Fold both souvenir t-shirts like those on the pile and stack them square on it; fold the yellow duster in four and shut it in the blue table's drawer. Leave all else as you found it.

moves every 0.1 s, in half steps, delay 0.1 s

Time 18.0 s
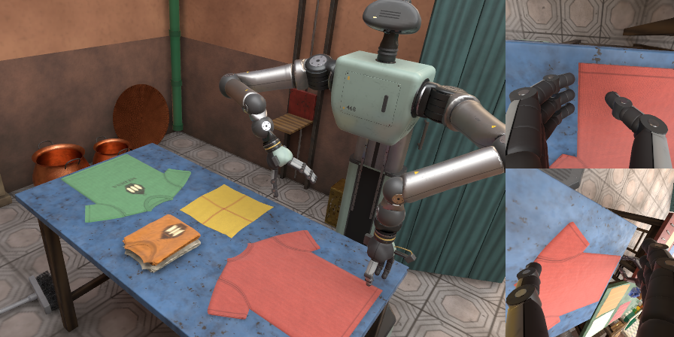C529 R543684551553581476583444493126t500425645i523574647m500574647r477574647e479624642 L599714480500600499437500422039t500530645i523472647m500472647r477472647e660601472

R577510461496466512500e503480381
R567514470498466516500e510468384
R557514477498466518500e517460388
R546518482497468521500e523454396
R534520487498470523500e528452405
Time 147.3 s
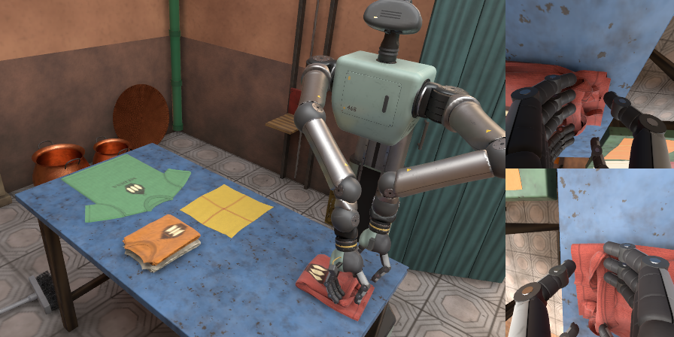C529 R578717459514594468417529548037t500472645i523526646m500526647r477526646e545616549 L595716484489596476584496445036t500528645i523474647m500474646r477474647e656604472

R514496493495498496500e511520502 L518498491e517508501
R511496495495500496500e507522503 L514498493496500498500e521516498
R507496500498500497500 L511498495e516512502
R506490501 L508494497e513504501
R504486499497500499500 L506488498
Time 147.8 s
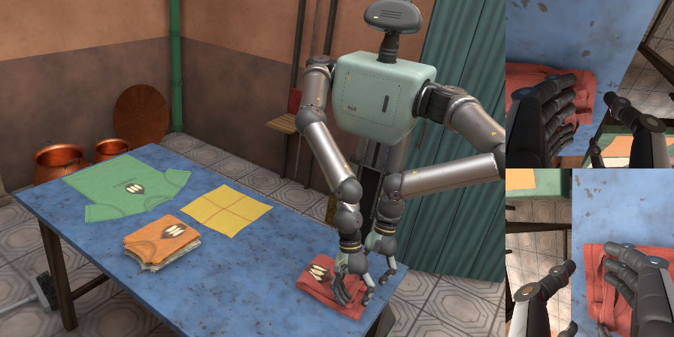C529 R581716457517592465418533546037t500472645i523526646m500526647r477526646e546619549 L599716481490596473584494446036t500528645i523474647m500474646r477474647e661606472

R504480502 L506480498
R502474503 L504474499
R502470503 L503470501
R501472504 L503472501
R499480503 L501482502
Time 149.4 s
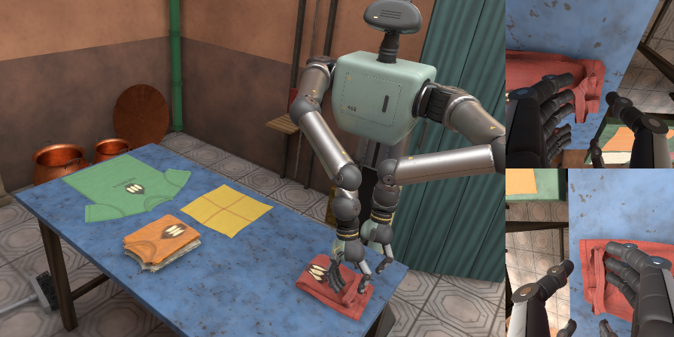C529 R576707460514594470417528549042t500470645i523529646m500529647r477529647e541612549 L594707485491596475584494446042t500530645i523471647m500471646r477471647e657602472

R466494525511502505500 L464494526503500498500e451496501
R464494526511502505500 L463494527504500499500e452494500
R465496528511502505500 L461496528
R464496529511502505500 L462498530502500499500
R464498529511500505500 L462498530503500498500
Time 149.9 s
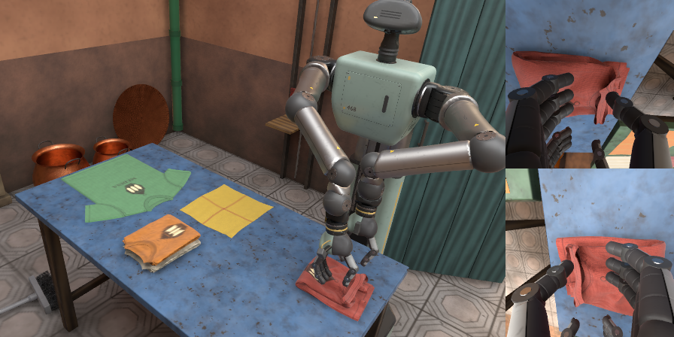C529 R566706467510597479417520552042t500469645i523529646m500529647r477529647e538609550 L584707492492597479584495446042t500531645i523471647m500471646r477471647e644601473

R461500528509500503500 L461498528
R461502528508500504500 L461502528502500499500
R464504529508500504500 L462504530502500499500
R465506528507502503500 L465506530502500499500
R466508525507502503500 L468506528
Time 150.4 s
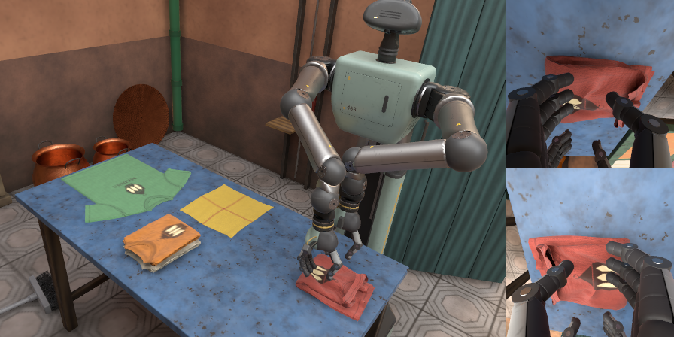C529 R556707474506599487417512554042t500469645i523529646m500529647r477529647e534607551 L573707499494598481584495446042t500531645i523471647m500471646r477471647e631603475

R466508525507500503500 L469506525502500499500
R469508523505500504500 L470508524e464504511
R473508520505500504500 L474508522
R476508518504500502500 L477506520
R481506515504500502500 L482506517
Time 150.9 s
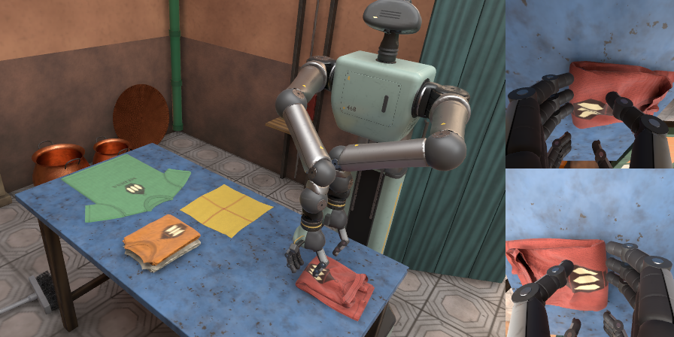C529 R547710479503600492417507555042t500469645i523529646m500529647r477529647e530607552 L565710505495598482584495446042t500531645i523471647m500471646r477471647e621605479

R491502511 L491502511502500499500
L496500505
R499498503
L501498502
hold
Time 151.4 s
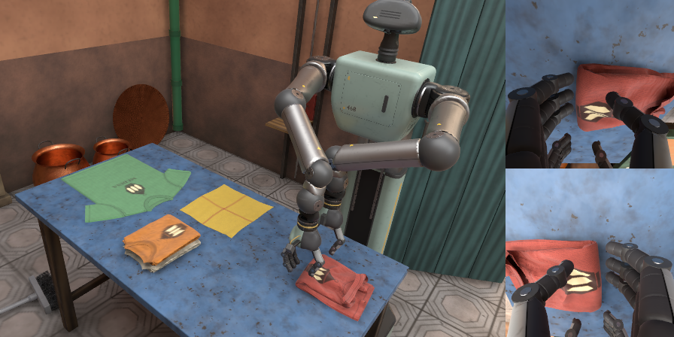C529 R545711480502600494417505555042t500469645i523529646m500529647r477529647e529608553 L563711507495598483584495446042t500531645i523471647m500471646r477471647e618606480

hold
hold
L500498500
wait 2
R501498504
hold
Le494486502
Le481464508
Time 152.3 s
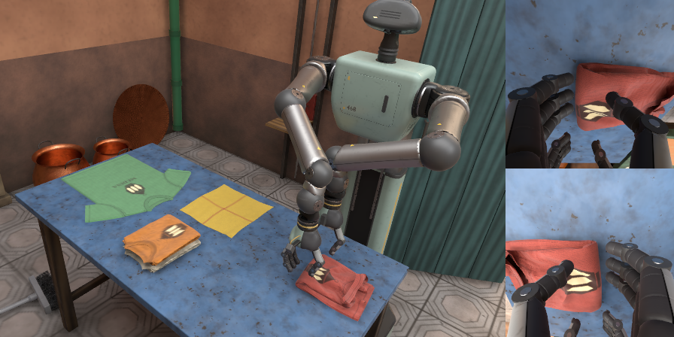C529 R545711480502600494417505555042t500469645i523529646m500529647r477529647e529608553 L563711506495598483584495445042t500531645i523471647m500471646r477471647e618606480

L501498504e477446513
Le470444517
Le468442524
Le469446525
R503504505 L501502502e479468519
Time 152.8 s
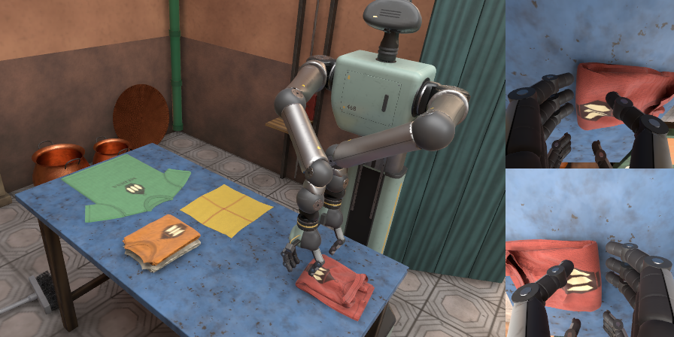C529 R545711480502600493417505555042t500469645i523529646m500529647r477529647e529607553 L563710506495598483584495445042t500531645i523471647m500471646r477471647e611592484

R501500502 L498500501499500503500
R504508502 L500506500
R503510501502500499500 L500506500502500503500
R503512501 L500508500502502503500
R503512501 L500510500501502504500
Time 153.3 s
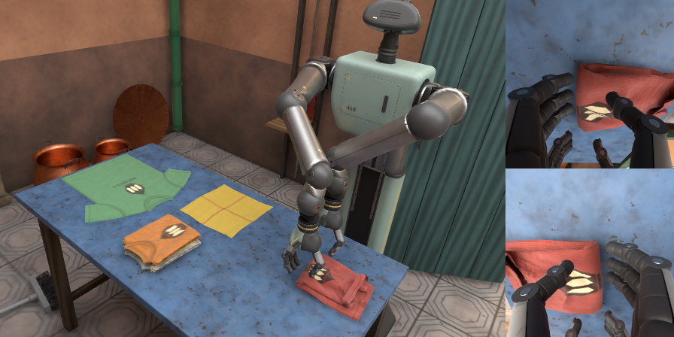C529 R546713480502600494417505555042t500469645i523529646m500529647r477529647e531609552 L563712506493598483584496445042t500531645i523471647m500471646r477471647e609589486

R504512502501500502500 L498510501501500504500
R502514503 L499512503501500504500
R502516503 L501512502502500503500
R504516502 L501514502502502503500
R503516501501500502500 L500514500
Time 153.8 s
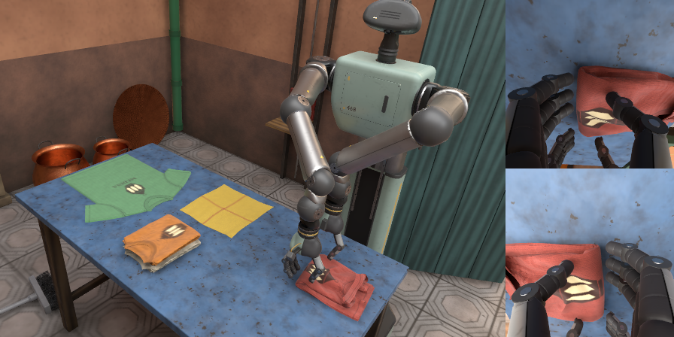C529 R546717480502600495417504555042t500469645i523529646m500529647r477529647e534613551 L563715506490598485583500445042t500531645i523471647m500471646r477471647e611592485

R501516502 L498514501499500503500
R501516504 L501516502
R501514504 L502516503
R499514503 L501514502
R501514502 L501514502
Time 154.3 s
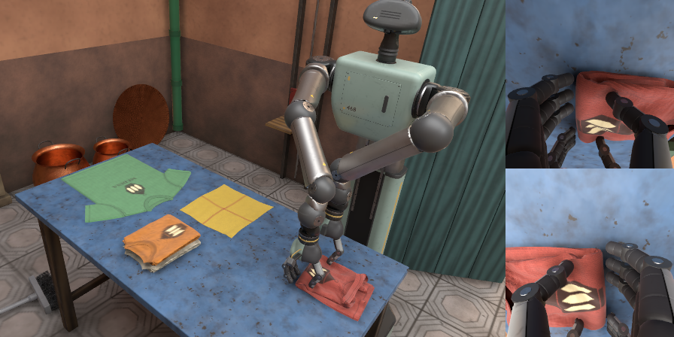C529 R547722479501600496416503555042t500469645i523529646m500529647r477529647e538616550 L563720505488598485583502444042t500531645i523471647m500471646r477471647e612596484

R502512503 L501512502
R501508504 L501510502
R501506504 L501508502e497502502
hold
R499506506502500499500
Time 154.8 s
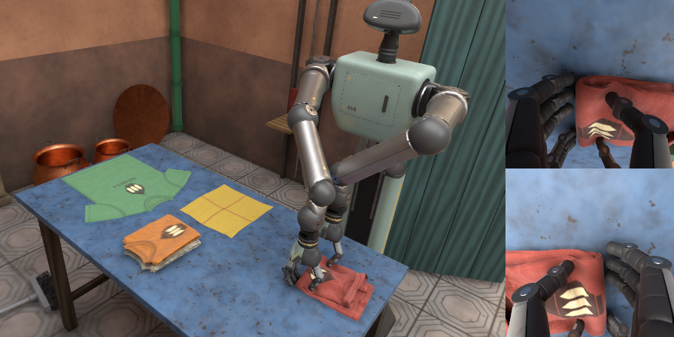C529 R547724479502600495417504555041t500470645i523529646m500529647r477529647e540619550 L563723505488598484583501444041t500530644i523471647m500471646r477471647e611597484

Rt500498500 Lt500501501
hold
Rt500498501
Lt500502501
Rt500498501 Le493494504
Rt500497501 Le476474518
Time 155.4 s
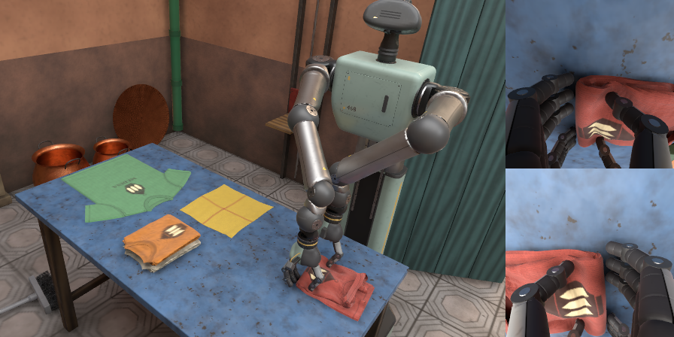C529 R547724479503600496417505555042t500470644i523529646m500529647r477529647e541619550 L563723505488598484583501444041t500530645i523471647m500471646r477471647e610597485

Le467464526
Le467468526
R501504504 Le474476522
R502504503e518520502 Lt500502501
R502504503499500503500t500498501e516530502
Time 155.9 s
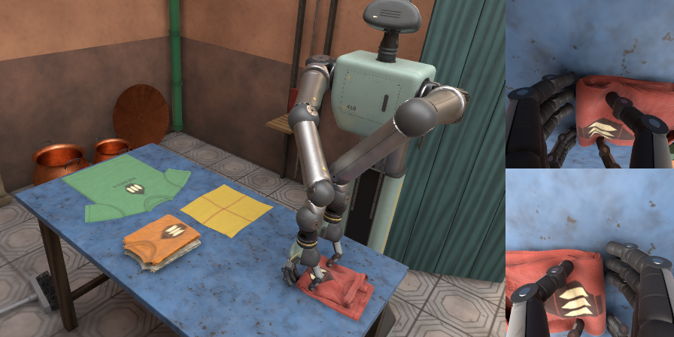C529 R547724479503600496417505555042t500469645i523529646m500529647r477529647e541619550 L563722505488598484583501444042t500530645i523471647m500471646r477471647e602588491

R499504503e523530502
Re528524499
R501502504e529518500
Rt500497502e531518499
Re531516499 Lt500503501e498502501
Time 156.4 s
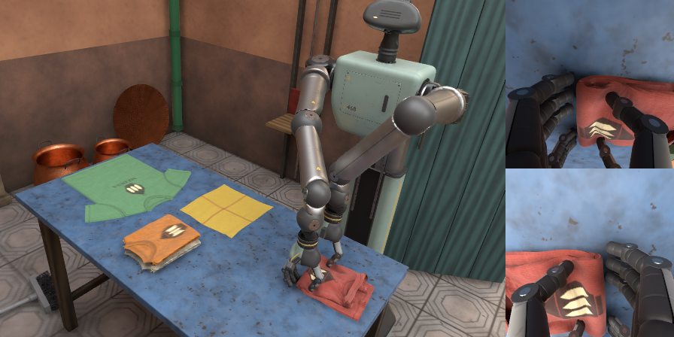C529 R547724479502600496416504555042t500469645i523529646m500529647r477529647e544624551 L563722505488598484583501444042t500530645i523471647m500471646r477471647e602588492

R501502504t500497501e527508501 Lt500503502
Re522506500
R501502504499502503500e514506500
Re508508504
hold
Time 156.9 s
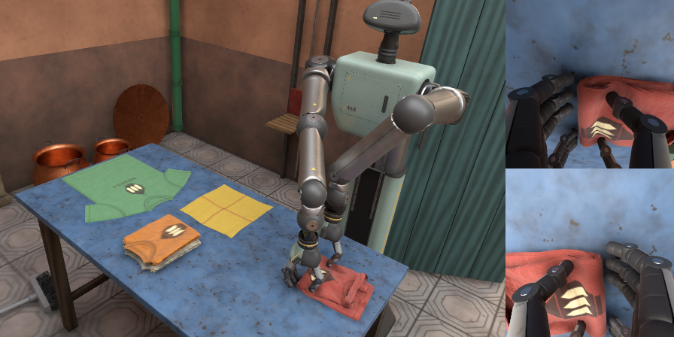C529 R547724479502600496417504555042t500469645i523529646m500529647r477529647e549626550 L563722505488598484583501444042t500531646i523471647m500471646r477471647e601587492

R498502508e486512507 Lt500502500
Rt500498500e479516509
R497502507500500500500e481518510 Lt500503500
Re485518510
Rt500499500e488520510
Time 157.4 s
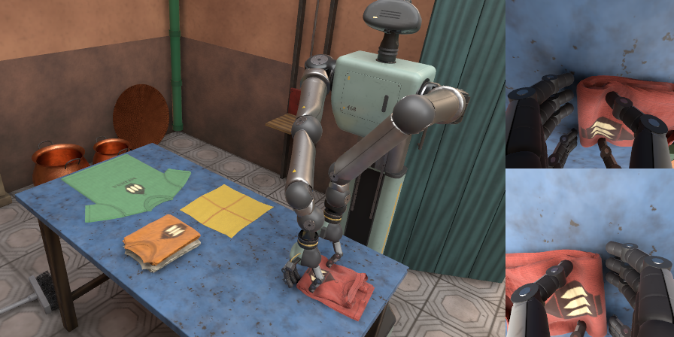C529 R547725479502600496417504555044t500468645i523529646m500529647r477529647e544630552 L563722505488598484583501444042t500530645i523471647m500471646r477471647e601587492

Re488520510
R498500504m500499500e491522511 Lt500502501
Rt500504500i500496500m500496500r500496500e497520509 L503504501t500497500i500504500m500503500r500504500
R499500503t500505500i500495500m500495500r500495500 L504504499t500495500i500505500m500505500r500505500e515514486
R501500502499502503500m500495500r500495500 Lt500495500i500505500r500505500e516516485
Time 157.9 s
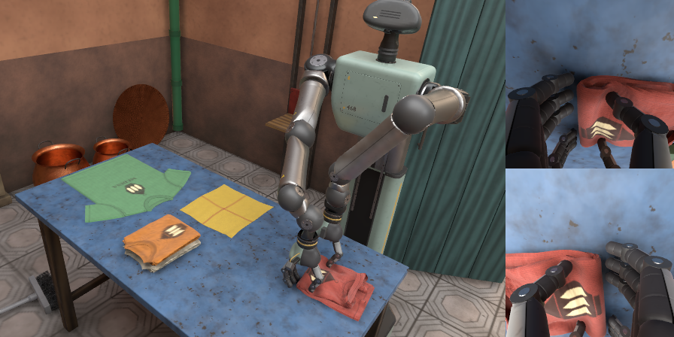C529 R547725479503600496416504555043t500468645i523529646m500528647r477528647e541636555 L563722505488598484583501444041t500530645i523472647m500471646r477472647e601587492

R503500501t500505500i500495500m500495500r500495500 L504504499t500495500i500505500m500505500r500505500
R501500502t500505500i500495500m500495500r500495500 L504504499t500496500i500505500m500505500r500505500
R501500502t500505500i500495500m500495500r500495500 Lt500496500i500505500r500505500
Rt500505500i500495500m500495500r500495500 L504504502t500496500i500505500m500505500r500505500
R499500503t500505500i500495500m500494500r500495500 L504504502t500496500i500505500m500505500r500505500
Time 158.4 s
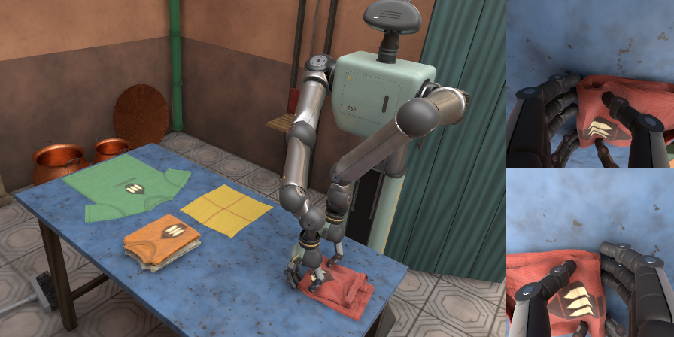C529 R549725479502600496417504555030t500474645i523521646m500521647r477521647e542636555 L564722504488598484583501444028t500525645i523479647m500479646r477479647e604589490

R500500500t500505500i500495500m500494500r500495500 L503504501i500505500m500505500r500505500
Rt500506500i500495500m500494500r500495500 L503504501t500496500i500505500m500505500r500505500
R501500502t500506500i500495500m500494500r500495500 L503504501i500505500m500505500r500505500
Rt500506499i500495500m500494499r500494499 L503504501t500497501i500505500m500505500r500505500e511510491
R501502502t500506499i500495500m500493499r500494499 L504504502t500497501i500506500m500505500r500506500e516518485
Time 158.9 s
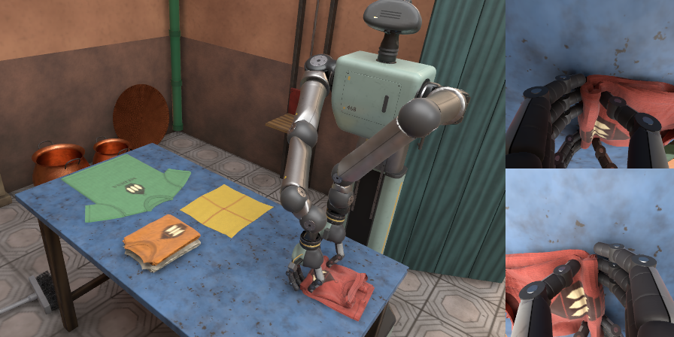C529 R549725478502600496417504555018t500479645i523514647m500514647r477515647e543635555 L565722504488598484583501444018t500521644i523486647m500485647r477486647e604588490

R501502502t500506500i500495500m500494500r500494500 L504504502t500496501i500506500m500505500r500506500e518520483
Rt500501500i500495500m500494500r500495500 L503504501t500495500i500506500m500506500r500506500
Ri500495500m500493499r500495500e500504500 Lt500495500i500506500m500506500r500506500
R498502504i500495500m500492499r500494500 Lt500500499i500507500m500506500r500506500
Ri500495500m500492499r500494500 Li500507499m500507499r500507499
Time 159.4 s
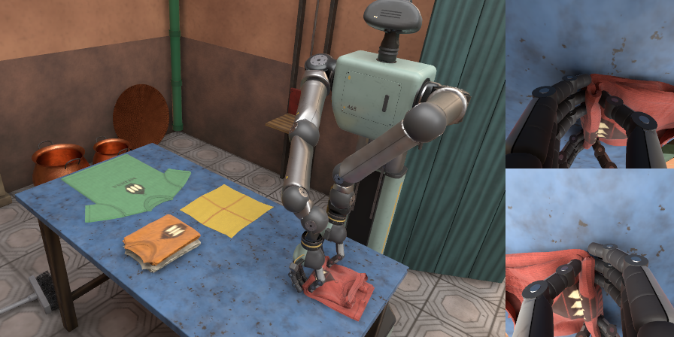C529 R550725478502600496417504555010t500481645i523507647m500508648r477508647e543635554 L565722503488598484583501444009t500518645i523493647m500491647r477493647e607591487

Ri500495500m500497499r500494500 Lm500507499
Rt500504499i500499500m500495498r500498499 Lt500497499i500503498m500503498r500503498
Rt500510497i500497498m500492496r500496497 Lt500491498i500504498m500504498r500504498
Rt500515495i500495497m500490496r500494496 Lt500486496i500506497m500506497r500506497
Rt500515494m500489495r500493496 Lt500486495i500507497m500507497
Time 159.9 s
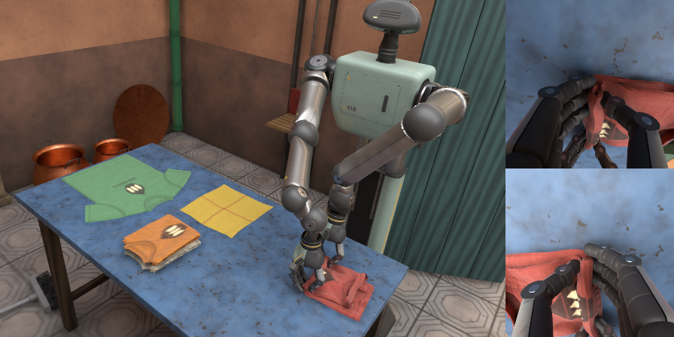C529 R550725478502600496417504555008t500480645i523501646m500506648r477504647e543635554 L565722504488598484583501444007t500520645i523499647m500495647r477498647e607591487

Rr500494497 Lr500506497
Rr500494498
Rt500513495
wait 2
R498492504499500498500 L502496503e503504498
R497486507 L502488503499500498500e507502496
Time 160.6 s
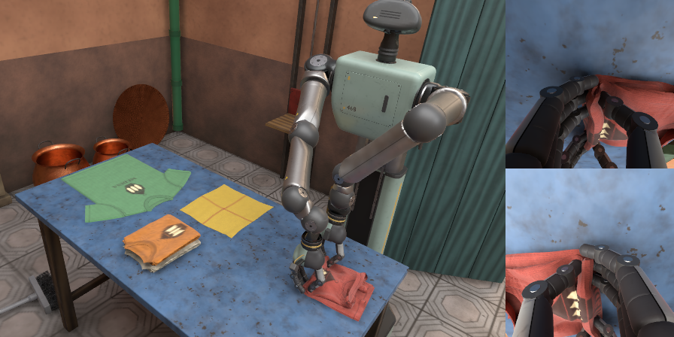C529 R550725478502600496417504555006t500483645i523497644m500506648r477503646e543635554 L565722504488598484583501444006t500517644i523501646m500494647r477499646e607591487

R496480508498500497500 L501484502498498497500e508504495
R497476507 L501480504498498497500e507500496
R497474507498500497500 L502476506498500497500e507498496
R497472507497500495500 L501474504498500497500e507498496
R497474509497500495500 L499474503497498495500e505498497
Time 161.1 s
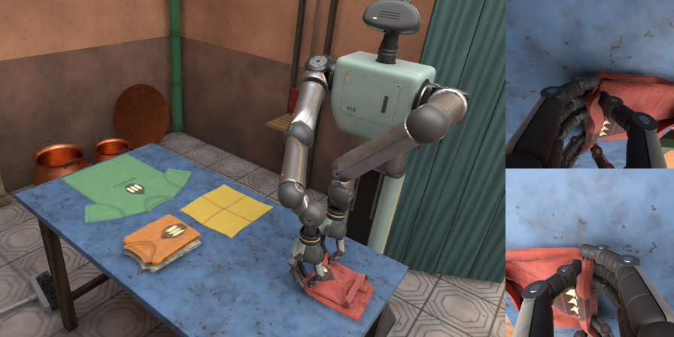C529 R549720478504600495417507555006t500483645i523497644m500506648r477502646e539636556 L565718504490598483583499445005t500517644i523502645m500494647r477499646e609590486

R496474508498500497500 L501474502497498495500e502498499
R497472507497500495500 L499472503497498495500e503496498
R497470507497500495500 L499472503497498495500e502498499
R497476507498500497500 L499476503497500495500e502500499
R501474502495500496500e480476494 L499478503e503500501
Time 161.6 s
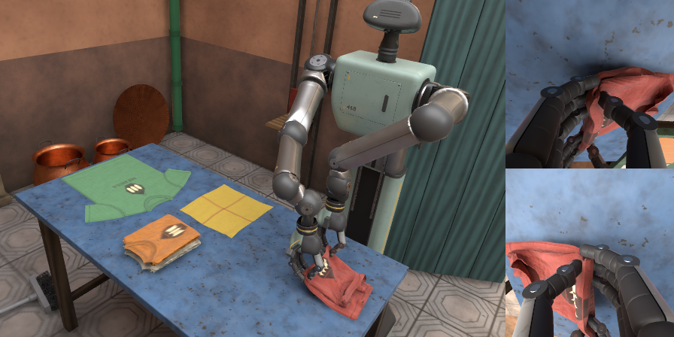C529 R548713479509599491417512555006t500483645i523497644m500506648r477502646e535637558 L565711504495598481584494446005t500517644i523502645m500494647r477499646e611589485

R504478502e467454493 L499480503498498497500e502504499
R498476508499500496500e465452497 L499476503497498495500e501508497
R496472512498500494500e469468501 L498470504497498495500e499502503
R497468509497500492500e473480506 L498468504494498494500
R497464507497498492500e477478505 L496464505494500494500
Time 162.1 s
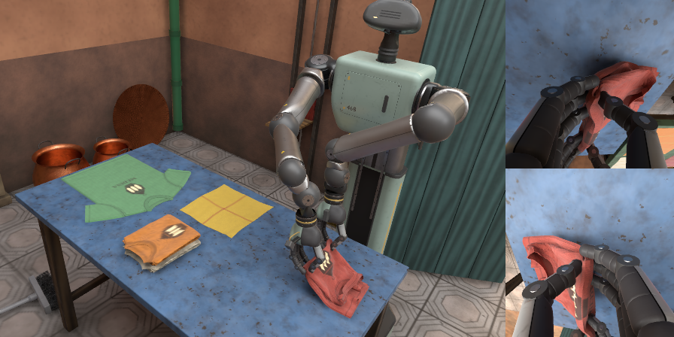C529 R548707479512599488418516555006t500483645i523497644m500506648r477501646e526630559 L565705504499598478584489447005t500517644i523502645m500494647r477499646e611589485

R497462507496498493500e474476505 L496464505496500493500
R499462506496500493500e474478508 L496464505496498493500e483472518
R498462504496500493500e476478507 L495462503496498493500e482468519
R497462507496500493500e477478508 L495462503495498492500e483472521
R496460505495500492500e475476509 L495462503495498492500e484474520
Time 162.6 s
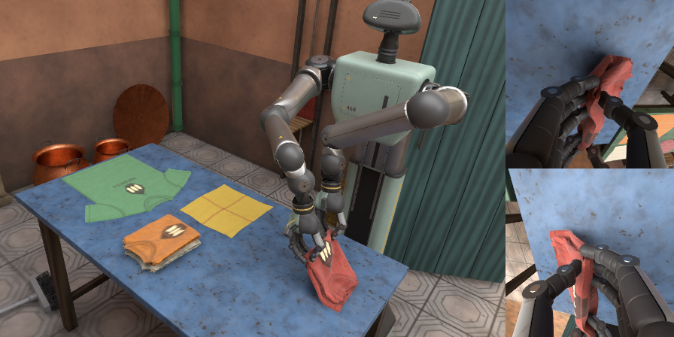C529 R547697479518597485419524553006t500483645i523497644m500506648r477501646e518625561 L564695504505596474584482448005t500517644i523503645m500494647r477499646e608581489

R494462506495502492500e473476510 L496462505496500493500e484470523
R494460506496504493500e474472512 L495460503496502493500e484458530
R494460509496506493500e473472513 L495458503496504493500e487456530
R494468509e481480510 L498470504497504495500e492474520
R498486504499502498500 L499486503
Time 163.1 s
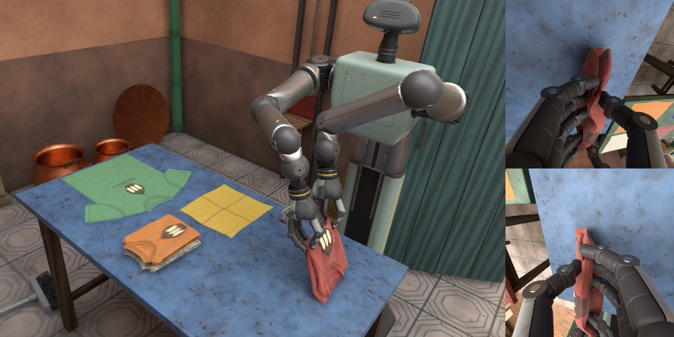C529 R545687480524595480422531554006t500483645i523497644m500506648r477501646e510618565 L563685505511595470582474448005t500517644i523503645m500494647r477500646e604571496

hold
R503500501
hold
hold
hold
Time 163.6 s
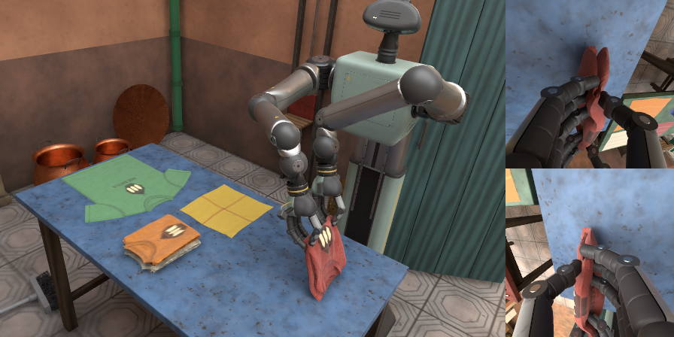C529 R545685480524595479423532555006t500483645i523497644m500506648r477501646e509617566 L562683505511595469581473448005t500517644i523503645m500494647r477500646e603570497

hold
R501498502
hold
L502500503
hold
hold
